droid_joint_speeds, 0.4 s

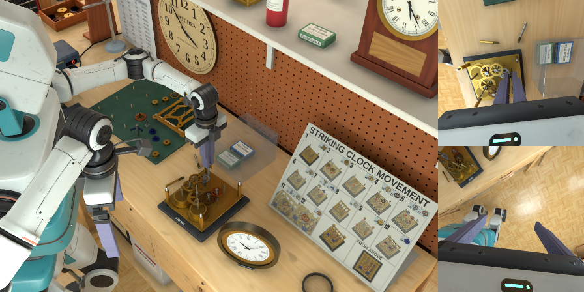R joints 158 54 -113 108 -43 110 -125, 301 -265 412, 0 0 -100, 0 -100 0, 128. L joints 84 32 -80 86 -96 97 5, 517 159 122, 0 0 -100, 75 66 0, 8. Torso joints 348. Base. Camera 465 -866 1199, 6 71 -70, 100 -10 -1

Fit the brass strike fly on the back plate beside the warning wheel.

[0.00, 0.00, 0.00, 0.00, 0.00, 0.00, 0.00, 0.00, -0.04, 0.00, -0.02, 0.00, -0.03, -0.04, 0.00, 1.00, 0.000, 0.000, 0.000, 0.000]
